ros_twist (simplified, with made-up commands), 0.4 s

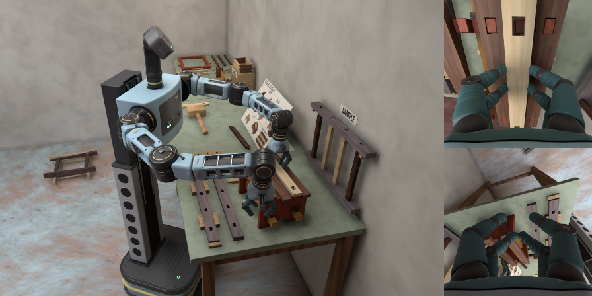R 583 -324 235, -6 21 -98, -96 -29 0, 35, tips 18 -25 131, 19 25 131, -19 8 131, -19 -8 131. L 578 28 175, -1 -1 -100, 80 60 -1, 29, tips 19 22 129, 19 -23 130, -19 -23 131, -19 22 130. Base. Camera 744 -1179 1010, -27 80 -53, 95 32 0

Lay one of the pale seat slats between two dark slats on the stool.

right_twist: {linear: {x: 0.000, y: 0.000, z: 0.000}, angular: {x: 0.00, y: 0.00, z: 0.00}}
right_gripper: {position: 0.034}
right_thumb: {thumb_x: 0.000, thumb_y: 0.000, thumb_z: 0.000}
right_index: {index_x: 0.000, index_y: 0.000, index_z: 0.000}
right_middle: {middle_x: 0.000, middle_y: 0.000, middle_z: 0.000}
right_ring: {ring_x: 0.000, ring_y: 0.000, ring_z: 0.000}
left_twist: {linear: {x: 0.001, y: 0.008, z: -0.018}, angular: {x: -0.02, y: 0.00, z: 0.00}}
left_gripper: {position: 0.014}
left_thumb: {thumb_x: 0.000, thumb_y: 0.000, thumb_z: 0.000}
left_index: {index_x: 0.000, index_y: 0.000, index_z: 0.000}
left_middle: {middle_x: 0.000, middle_y: 0.000, middle_z: 0.000}
left_ring: {ring_x: 0.000, ring_y: 0.000, ring_z: 0.000}
cmd_vel: {linear: {x: 0.000, y: 0.000}, angular: {z: 0.000}}
